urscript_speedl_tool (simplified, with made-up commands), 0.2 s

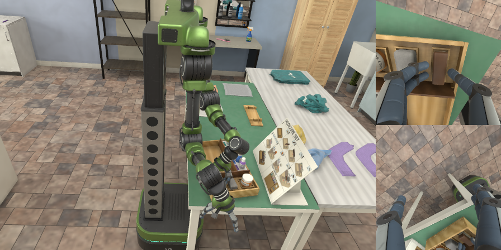R 193 930 689, 0 100 0, -89 0 46, 126, tips 0 -75 146, 12 74 147, -12 74 147. L 225 972 956, 3 100 0, -98 3 -19, 36, tips 0 27 146, 12 -27 146, -12 -26 147. Base. Camera 1866, 4 56 83, 100 -7 0

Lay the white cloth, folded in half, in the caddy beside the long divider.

right: speedl(in_tool([0.000, 0.000, 0.000, 0.00, 0.00, 0.00]), a=5)
right: rq_move(0)
right: set_thumb([0.000, 0.000, 0.000])
right: set_index([0.000, 0.000, 0.000])
right: set_middle([0.000, 0.000, 0.000])
left: speedl(in_tool([-0.003, -0.005, -0.112, 0.00, 0.00, 0.00]), a=5)
left: rq_move(182)
left: set_thumb([0.000, 0.000, 0.000])
left: set_index([0.000, 0.000, 0.000])
left: set_middle([0.000, 0.000, 0.000])
set_base([0.000, 0.000, 0.00])
